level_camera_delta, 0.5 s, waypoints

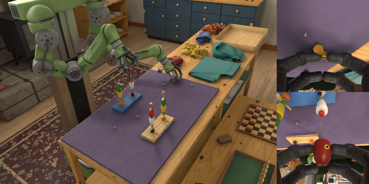R -78 651 1181, 48 78 -41, 64 0 77, 23, tips 18 -20 131, 18 19 131, -18 16 130, -18 -16 130. L 219 855 1368, 59 78 -22, 36 0 93, 8, tips 18 12 130, 18 -11 130, -18 -7 130, -18 7 130. Base. Camera 1679, -4 57 82, 100 7 0

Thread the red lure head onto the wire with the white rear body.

R500545500500500500485t500501500i500498500m500500500r500500500 L499501500500501500492t500500500i500503499m500501499r500499499 B500500500
